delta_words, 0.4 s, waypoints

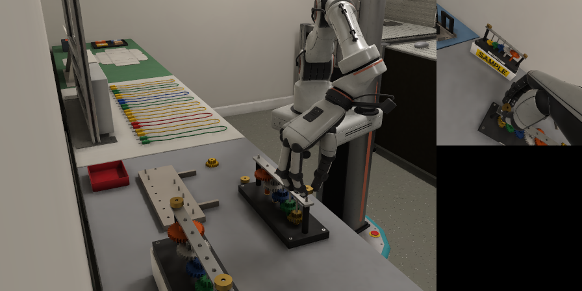R 188 505 909, -1 100 0, -93 0 -36, 18, tips 21 46 177, 34 84 178, 9 87 178, -14 60 80, -31 59 72. Base. Camera 1452, -1 40 92, 100 3 0

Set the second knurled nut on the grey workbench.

R left 5 up 10 near 44 ccw 13 close 15t500510498i498496499m499495498r500500500l501500500 B500500500
